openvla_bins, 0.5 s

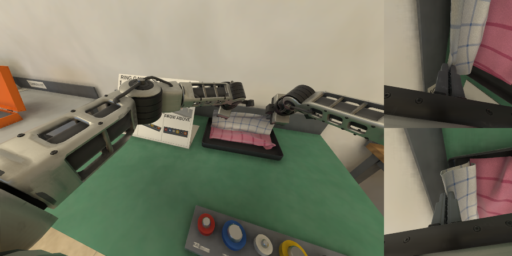R 354 -53 586, 17 17 97, -16 98 -14, 2. L 145 -84 629, 2 14 99, -31 94 -13, 2. Base. Camera 428, 0 -81 -59

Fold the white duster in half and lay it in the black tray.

115 198 115 96 123 135 0 115 198 116 97 119 131 13 128 128 128
